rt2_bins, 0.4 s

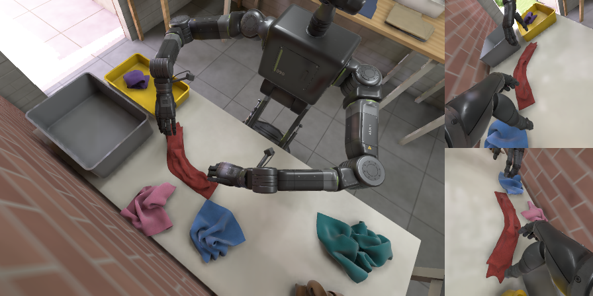R 469 -294 107, 2 2 -100, 74 67 3, 90, tips 15 -6 124, 21 99 126, 4 100 125, -13 100 122, -28 99 105. L 531 28 127, 0 -3 -100, -15 99 -3, 90, tips 15 6 124, 21 -100 125, 4 -100 125, -13 -99 122, -27 -99 105. Base. Camera 764 115 892, -38 -20 -90, -59 80 7

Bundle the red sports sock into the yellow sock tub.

0 139 134 101 126 130 134 18 128 129 128 128 128 128 128 127 127 128 127 128 128 128 128 128 128 128 128 128 128 14 128 128 128 128 128 128 128 128 128 128 128 128 128 128 128 128 128 128
